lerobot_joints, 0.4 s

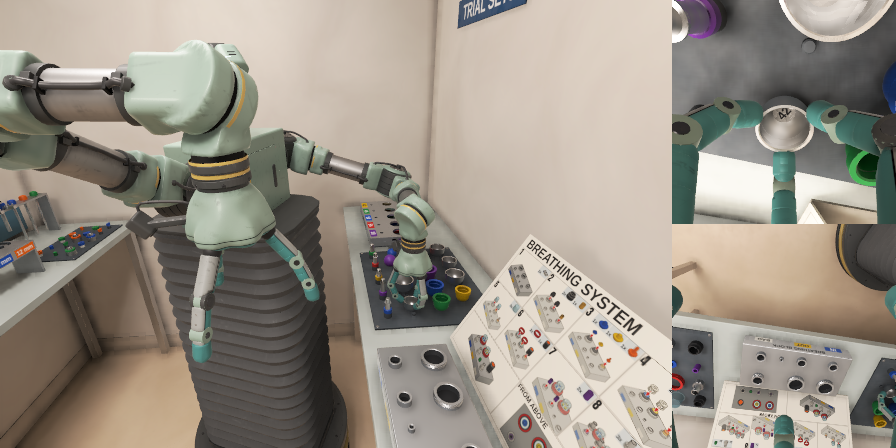R joints 5 121 3 110 -91 105 76, 330 -463 336, 0 0 -100, 0 100 0, 142, tips 0 -82 147, 71 41 147, -71 41 147. L joints 72 16 -84 93 -144 112 106, 480 22 33, 0 0 -100, 40 91 0, 36, tips 0 27 146, 22 -12 146, -23 -13 146. Torso joints 365. Base. Camera 558 -761 583, -31 87 -39, 95 31 -5
{"right_j1.pos": 4.8, "right_j2.pos": 121.2, "right_j3.pos": 3.2, "right_j4.pos": 110.4, "right_j5.pos": -90.9, "right_j6.pos": 104.6, "right_j7.pos": 76.1, "right_grip.pos": 100, "right_thumb_x.pos": 0.0, "right_thumb_y.pos": -81.8, "right_thumb_z.pos": 146.7, "right_index_x.pos": 70.7, "right_index_y.pos": 40.8, "right_index_z.pos": 146.7, "right_middle_x.pos": -70.7, "right_middle_y.pos": 40.8, "right_middle_z.pos": 146.7, "left_j1.pos": 71.8, "left_j2.pos": 15.6, "left_j3.pos": -84.3, "left_j4.pos": 93.1, "left_j5.pos": -144.1, "left_j6.pos": 111.7, "left_j7.pos": 106.1, "left_grip.pos": 25, "left_thumb_x.pos": 0.0, "left_thumb_y.pos": 26.6, "left_thumb_z.pos": 145.9, "left_index_x.pos": 22.2, "left_index_y.pos": -12.3, "left_index_z.pos": 145.8, "left_middle_x.pos": -22.7, "left_middle_y.pos": -13.0, "left_middle_z.pos": 145.9, "t1.pos": 364.7, "forward.pos": 0.0, "left.pos": 0.0, "turn_left.pos": 0.0}

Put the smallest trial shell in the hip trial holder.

{"right_j1.pos": 4.8, "right_j2.pos": 121.2, "right_j3.pos": 3.1, "right_j4.pos": 110.5, "right_j5.pos": -90.9, "right_j6.pos": 104.6, "right_j7.pos": 76.2, "right_grip.pos": 100, "right_thumb_x.pos": 0.0, "right_thumb_y.pos": -81.8, "right_thumb_z.pos": 146.7, "right_index_x.pos": 70.7, "right_index_y.pos": 40.8, "right_index_z.pos": 146.8, "right_middle_x.pos": -70.7, "right_middle_y.pos": 40.8, "right_middle_z.pos": 146.8, "left_j1.pos": 74.6, "left_j2.pos": 17.7, "left_j3.pos": -83.4, "left_j4.pos": 96.9, "left_j5.pos": -142.8, "left_j6.pos": 114.4, "left_j7.pos": 107.2, "left_grip.pos": 15, "left_thumb_x.pos": 0.0, "left_thumb_y.pos": 15.9, "left_thumb_z.pos": 141.5, "left_index_x.pos": 7.0, "left_index_y.pos": -4.0, "left_index_z.pos": 138.6, "left_middle_x.pos": -7.5, "left_middle_y.pos": -4.1, "left_middle_z.pos": 138.6, "t1.pos": 364.8, "forward.pos": 0.0, "left.pos": -0.1, "turn_left.pos": 0.0}
